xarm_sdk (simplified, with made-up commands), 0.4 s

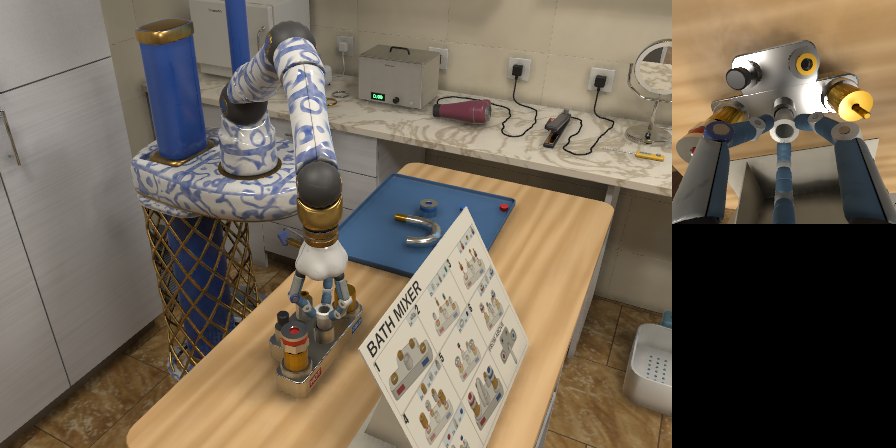R 494 -361 110, 0 1 -100, 65 76 0, 28, tips 0 -21 145, 19 11 146, -19 11 146. Base. Camera 959 -1096 810, -44 74 -52, 86 50 -2
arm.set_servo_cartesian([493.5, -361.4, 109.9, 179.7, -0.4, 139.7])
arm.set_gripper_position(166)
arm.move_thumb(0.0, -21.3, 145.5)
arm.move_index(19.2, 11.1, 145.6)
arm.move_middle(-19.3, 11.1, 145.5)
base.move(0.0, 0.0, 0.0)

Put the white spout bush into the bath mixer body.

arm.set_servo_cartesian([492.9, -361.2, 99.5, 179.8, -0.4, 139.7])
arm.set_gripper_position(78)
arm.move_thumb(0.0, -9.3, 140.4)
arm.move_index(1.3, 1.6, 136.6)
arm.move_middle(-1.6, 2.7, 136.6)
base.move(0.0, 0.1, 0.0)
